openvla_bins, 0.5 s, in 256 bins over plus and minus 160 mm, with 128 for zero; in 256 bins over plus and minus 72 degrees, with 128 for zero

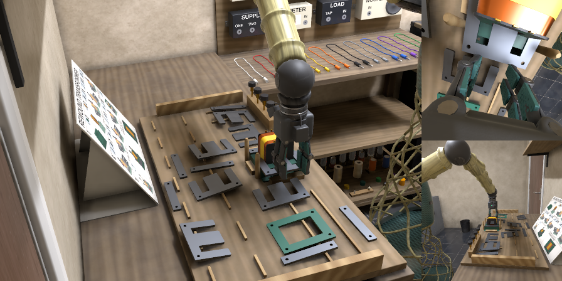R 200 63 1154, 6 87 49, 96 -18 22, 47. Camera 728, -5 -86 -51

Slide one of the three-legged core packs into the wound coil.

128 138 137 130 128 128 106
